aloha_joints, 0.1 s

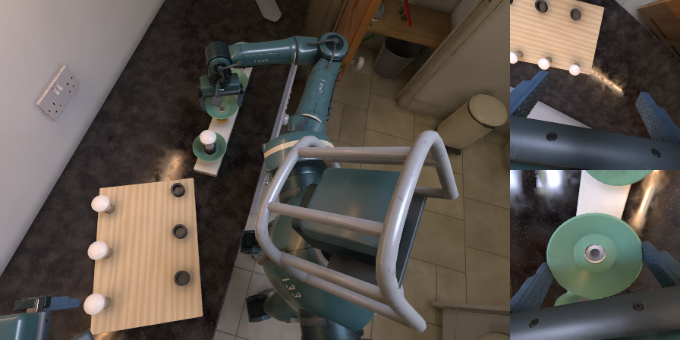R joints 78 121 -75 123 -84 90 -89, 214 -511 128, 0 -2 -100, 100 5 0, 108. L joints 152 5 -135 51 -24 110 -148, 447 102 476, 0 0 -100, 0 100 0, 110. Torso joints 422. Base. Camera 227 49 903, -11 -38 -92, -99 12 7
[2.653, 0.084, -2.349, 0.886, -0.423, 1.918, -2.584, 1.00, 1.354, 2.103, -1.308, 2.152, -1.458, 1.576, -1.560, 0.98, 0.422, 0.000, 0.000, 0.000]

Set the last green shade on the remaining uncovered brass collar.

[2.653, 0.084, -2.349, 0.887, -0.423, 1.918, -2.584, 1.00, 1.349, 2.107, -1.324, 2.143, -1.467, 1.558, -1.575, 0.95, 0.422, 0.000, 0.000, 0.000]
